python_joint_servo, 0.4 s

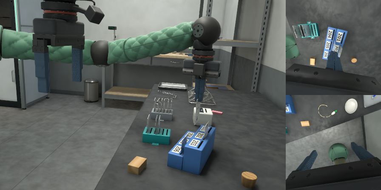R joints 100 32 -84 109 101 -98 79, 687 -19 287, 0 0 -100, 0 -100 0, 110. L joints 83 38 -68 73 78 -104 -70, 960 331 197, 1 0 -100, 98 -20 1, 0. Torso joints 594. Camera 973 -468 392, -24 94 -24, 97 25 5
right.servo_j([1.741, 0.558, -1.465, 1.910, 1.764, -1.705, 1.372])
right.gripper.move(0.110)
left.servo_j([1.443, 0.671, -1.194, 1.266, 1.369, -1.808, -1.227])
left.gripper.move(0.000)
torso.move(0.594)

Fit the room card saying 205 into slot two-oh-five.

right.servo_j([1.741, 0.557, -1.465, 1.909, 1.764, -1.705, 1.372])
left.servo_j([1.387, 0.674, -1.191, 1.327, 1.359, -1.779, -1.174])
